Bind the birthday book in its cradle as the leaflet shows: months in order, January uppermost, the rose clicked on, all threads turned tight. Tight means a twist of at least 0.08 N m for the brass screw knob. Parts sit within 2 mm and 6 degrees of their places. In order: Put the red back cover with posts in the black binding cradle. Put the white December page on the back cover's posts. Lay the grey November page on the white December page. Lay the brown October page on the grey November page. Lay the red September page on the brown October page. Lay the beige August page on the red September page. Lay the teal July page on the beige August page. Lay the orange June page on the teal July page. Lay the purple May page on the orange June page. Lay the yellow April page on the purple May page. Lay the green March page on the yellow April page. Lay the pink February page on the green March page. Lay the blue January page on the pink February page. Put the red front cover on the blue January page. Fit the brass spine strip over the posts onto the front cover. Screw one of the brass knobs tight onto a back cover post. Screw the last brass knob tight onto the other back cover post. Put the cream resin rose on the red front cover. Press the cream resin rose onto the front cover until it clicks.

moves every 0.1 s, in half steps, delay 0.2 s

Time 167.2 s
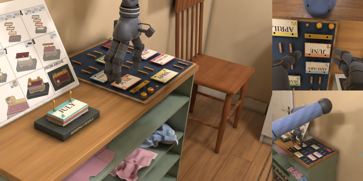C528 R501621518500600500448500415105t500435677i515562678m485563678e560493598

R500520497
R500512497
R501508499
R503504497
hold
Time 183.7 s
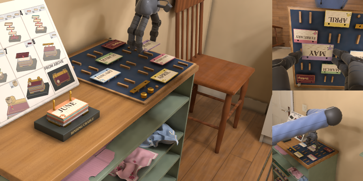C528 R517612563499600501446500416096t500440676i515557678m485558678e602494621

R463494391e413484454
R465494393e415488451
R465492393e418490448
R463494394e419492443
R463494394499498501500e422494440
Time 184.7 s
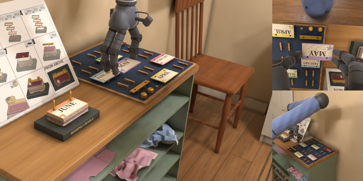C528 R497609507500600501447501415096t500440676i515557678m485558678e555484589

R455496398e435504423
R450496401e439508421
R444500404e441512420
R440502408e443514419
R445502418e452514425
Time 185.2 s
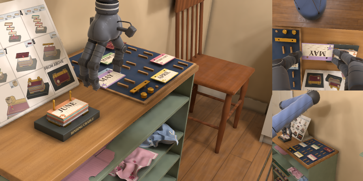C528 R485608480500600501447501415096t500440676i515557678m485558678e536483566

R451504429e461514435
R463504445e471514452
R475502462499500501500e478512464
R486502477e488508481
R492500488
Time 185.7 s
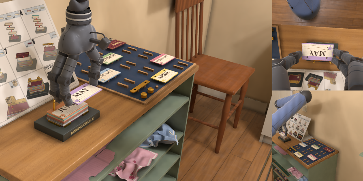C528 R471610460500600501447501415096t500440676i515557678m485558678e524486547

hold
hold
hold
hold
hold
hold
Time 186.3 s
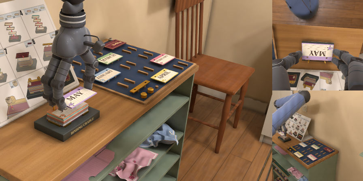C528 R469610457500600500447500415096t500440676i515557678m485558678e522486544

R496498502
R490500505
R483500507
R481502509
R481502509
R485502508
R489502503
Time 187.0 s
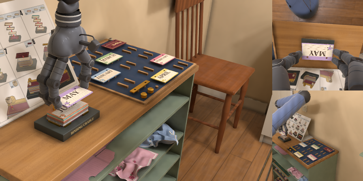C528 R465611459500600500447500415096t500440676i515557678m485558678e522487544

R494504500
R499504499
R501504499
R501504499
R501504499
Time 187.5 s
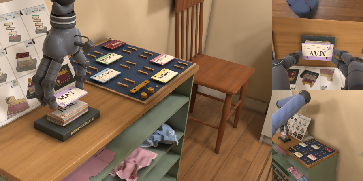C528 R463612460500600500447500415096t500440676i515557678m485558678e522489544

R500504497
R500504497
R500504497
R501502496
R503500497
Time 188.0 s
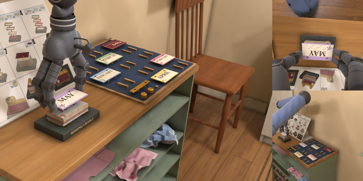C528 R462614460500600500447500415096t500440676i515557678m485558678e521490544

R504500498
hold
R503500500
R500500500
R499502499
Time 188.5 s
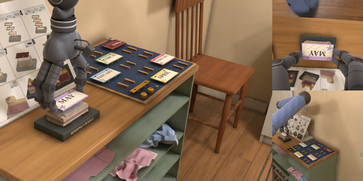C528 R463615460500600500447500415095t500439676i515557678m485558678e521490544

hold
R501500496
R501500496
R503502497
hold
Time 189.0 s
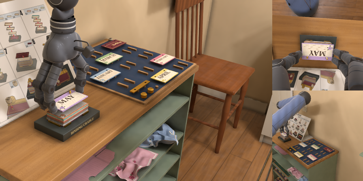C528 R462615460500600500447500415096t500439676i515557678m485557678e521491544

hold
hold
R500506497
R500516497
R501522499e494512497
R501518499t500507500i500495500m500495500
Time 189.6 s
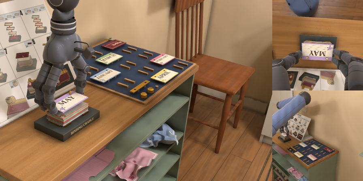C528 R463617460500600500447500415095t500439676i515557678m485558678e520492544

R503508497t500502500i500498500m500498500
Rt500499500i500501500m500501500
R501500499t500498500i500502500m500502500
Rt500497500i500504500m500504500
Rt500497500i500504500m500504500
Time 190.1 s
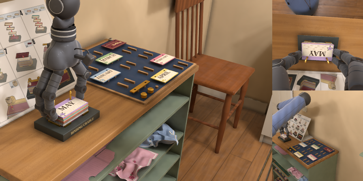C528 R463620460500600500447500415097t500438676i515558678m485558678e520493544

hold
Rt500499500i500502500m500502500
hold
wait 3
R500484497
R501468499
